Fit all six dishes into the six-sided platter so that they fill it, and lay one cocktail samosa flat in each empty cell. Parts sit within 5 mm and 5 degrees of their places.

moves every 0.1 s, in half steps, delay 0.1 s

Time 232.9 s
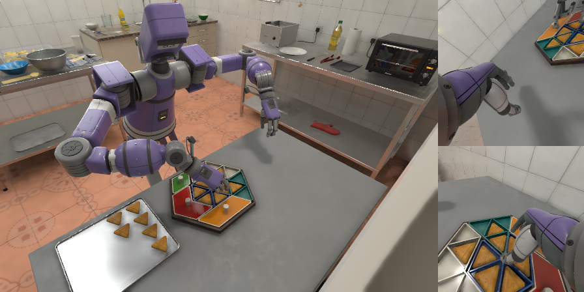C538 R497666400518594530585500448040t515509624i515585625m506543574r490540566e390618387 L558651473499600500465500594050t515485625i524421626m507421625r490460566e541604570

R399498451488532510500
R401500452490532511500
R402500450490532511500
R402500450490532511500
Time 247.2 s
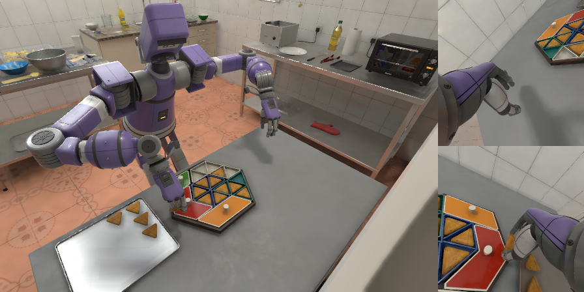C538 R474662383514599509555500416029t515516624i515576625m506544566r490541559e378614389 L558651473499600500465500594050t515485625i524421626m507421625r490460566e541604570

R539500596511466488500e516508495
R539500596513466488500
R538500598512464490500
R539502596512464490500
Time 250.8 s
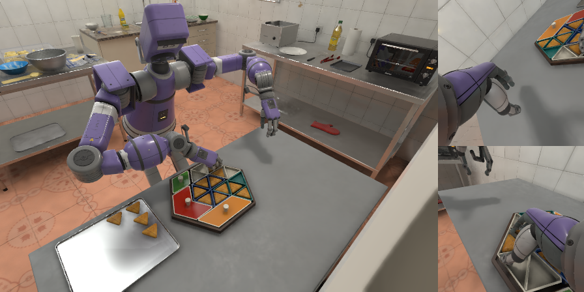C538 R496672440514589543596500470041t515509624i515586625m506544574r490540566e401628388 L558651473499600500465500594050t515485625i524421626m507421625r490460566e541604570

R488474483496508503500i500500501
R474468462492516503500i501498500
R462472443490522502500i501497500
R453480429489528504500e439468501
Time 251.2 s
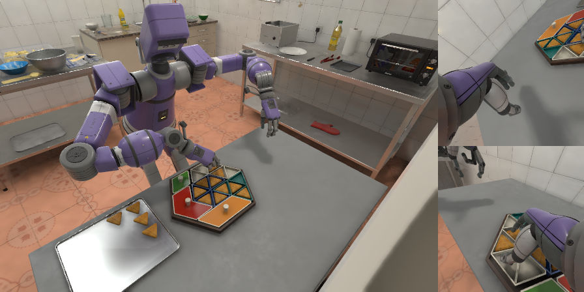C538 R492667432516591537592500460040t515509624i515585625m506544574r490540566e394624387 L558651473499600500465500594050t515485625i524421626m507421625r490460566e541604570

R449488423489532508500e440468503
R449494423488532510500e443474507
R449498423487532509500e445478511
R448500420488532510500
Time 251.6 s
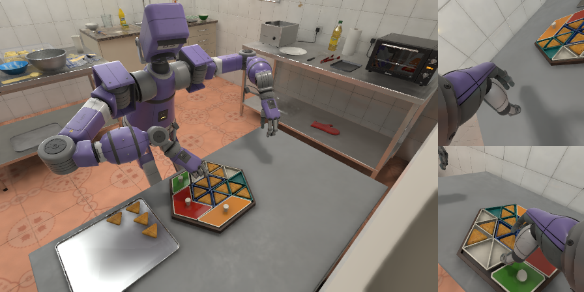C538 R481665415519595525580500440040t515509624i515584625m506544574r490540566e381618389 L558651473499600500465500594050t515485625i524421626m507421625r490460566e541604570

R448500420488532510500
R449500423490532511500
R450500421490532511500
R450500421490532511500
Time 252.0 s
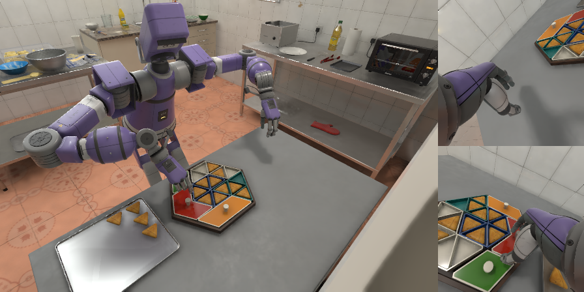C538 R469665397516598514563500422040t515509624i515584625m506544574r490540566e372614392 L558651473499600500465500594050t515485625i524421626m507421625r490460566e541604570

R451500419491532513500
R450500421491532513500
R452500422494532512500
R452502422494532512500e492488503
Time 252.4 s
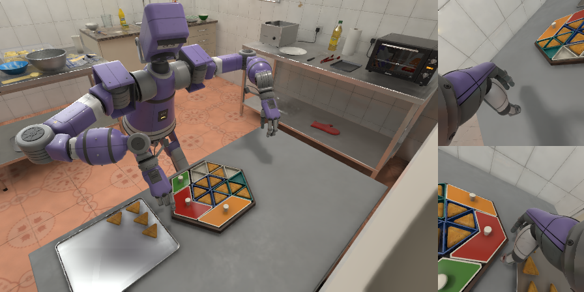C538 R458665379509599505542500409040t515509624i515584625m506544574r490540566e367612394 L558651473499600500465500594050t515485625i524421626m507421625r490460566e541604570

R455504426494530512500e500490500
R458508432495528513500
R468512448497522510500
R480514468497512505500
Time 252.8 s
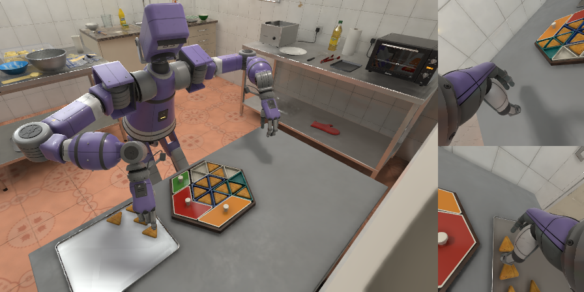C538 R449667365501600501523501403040t515509624i515584625m506544574r490540566e367611394 L558651473500600500465500594050t515485625i524421626m507421625r490460566e541604570

R488512483498506504500
R496506494
hold
hold
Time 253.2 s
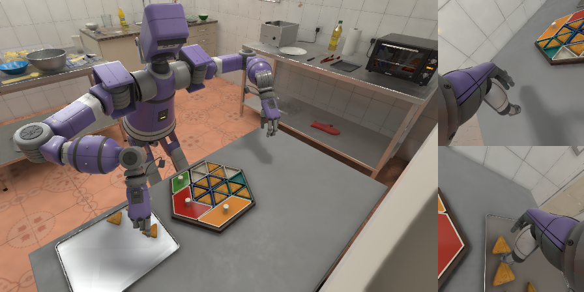C538 R448668362500600500520500402040t515509624i515584625m506544574r490540566e367612394 L558651473499600500465500594050t515485625i524421626m507421625r490460566e541604570

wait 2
R506508501
R513520502
R516532504
R516540504
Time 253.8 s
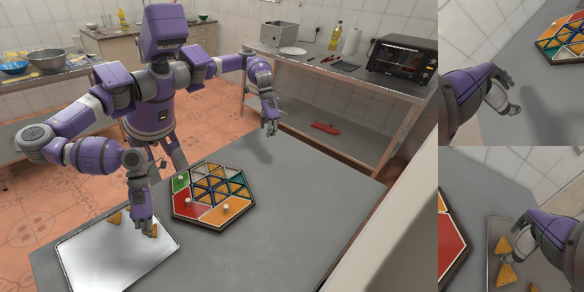C538 R450671363500600500521500402040t515509624i515584625m506544574r490540566e370614393 L558651473499600500465500594050t515485625i524421626m507421625r490460566e541604570

R510536503
R502528501
R500514500
R500506500
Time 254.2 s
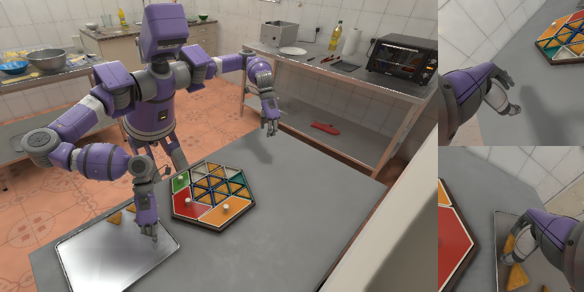C538 R451678363500600500521500402040t515509624i515584625m506544574r490540566e371616392 L558651473499600500465500594050t515485625i524421626m507421625r490460566e541604570

hold
Rt500503500i500497500
Rt500505500i500495500
Ri500495500
Rt500504500i500495500
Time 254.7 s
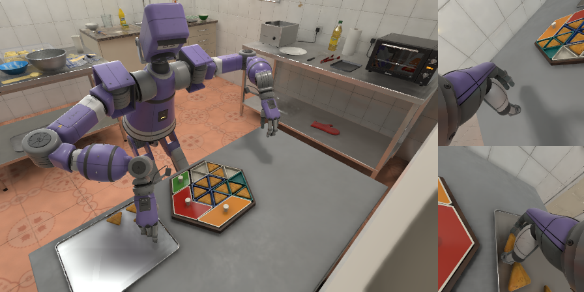C538 R451678363500600500521500402035t515513624i515581625m506544574r490540566e371616392 L558651473499600500465500594050t515485625i524421626m507421625r490460566e541604570

Rt500504500i500495500
Rt500499500i500499500
Rt501503500i501496500m500500499r500500499
Rt501505500i501494500m500500497r500500497
Rt500506500
Ri500493500m500500497r500500497
R500498500i500493499m500500497r500500497
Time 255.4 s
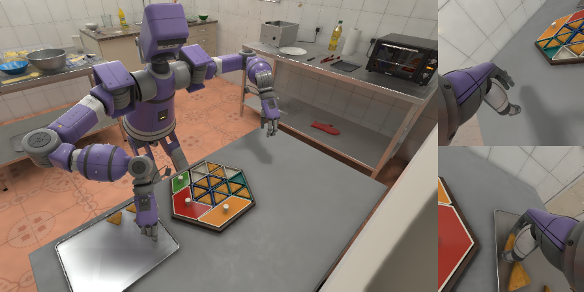C538 R451678363500600500521500402032t515515624i515580626m506544571r490540563e371616392 L558651473499600500465500594050t515485625i524421626m507421625r490460566e541604570

R500488500t500505499m500500497
R503474504501498498500t500506499m500500497r500501498
R507452517500492496500
R515438532501484494500
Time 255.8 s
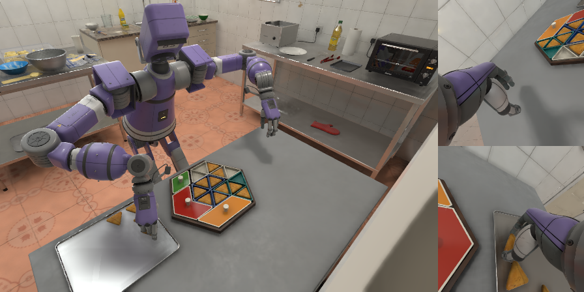C538 R452674364501600500522500402030t515516624i515578625m506544567r490541560e370614393 L558651473499600500465500594050t515485625i524421626m507421625r490460566e541604570

R521446547503476490500
R527464558506470488500e483482507
R528482564506468488500e486486506
R530490565506468488500
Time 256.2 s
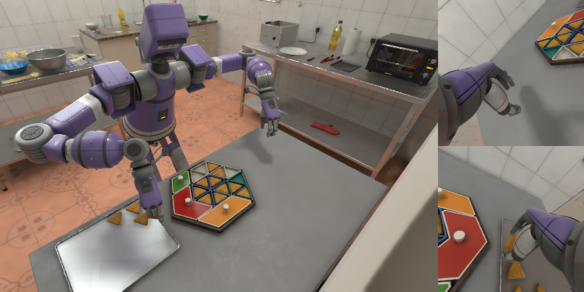C538 R457664375508600504540500408030t515516624i515577625m506544567r490541559e367611394 L558651473499600500465500594050t515485625i524421626m507421625r490460566e541604570

R530498565508468488500
R529500566509466487500
R529500566511466488500
R530500565511466488500
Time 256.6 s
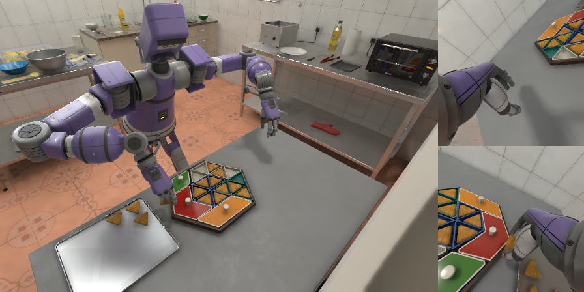C538 R464664390515598512561500421029t515517624i515577625m506544567r490541559e366611395 L558651473499600500465500594050t515485625i524421626m507421625r490460566e541604570

R533500564511466488500t501506500i501494500m500500499
R533500564512466490500
R532500565512466490500
R530502565513468491500
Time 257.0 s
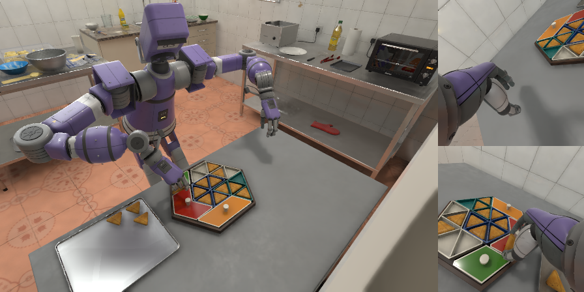C538 R471663404518595524580500439028t515517624i515576625m506544566r490541559e368613393 L558651473499600500465500594050t515485625i524421626m507421625r490460566e541604570

R530502565513468493500e527506487
R533504564513466493500e535506484
R532510561513468493500
R528518552513474496500
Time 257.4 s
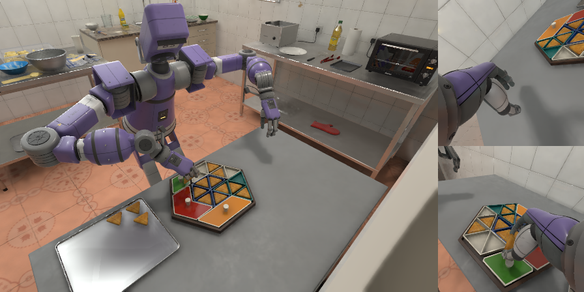C538 R477664419516591537592500461028t515518624i516576625m506544566r490541559e375616390 L558651473499600500465500594050t515485625i524421626m507421625r490460566e541604570

R517522533508482497500
R507526517
R502526505503496499500
R501522503
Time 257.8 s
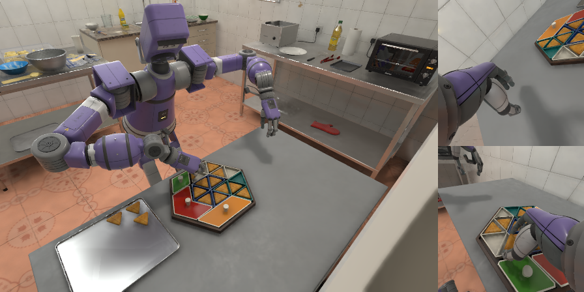C538 R481669426513589543596500471027t515518624i516576625m506544566r490541559e379619390 L558651473499600500465500594050t515485625i524421626m507421625r490460566e541604570

R500518500
R500516500
R500512500
hold
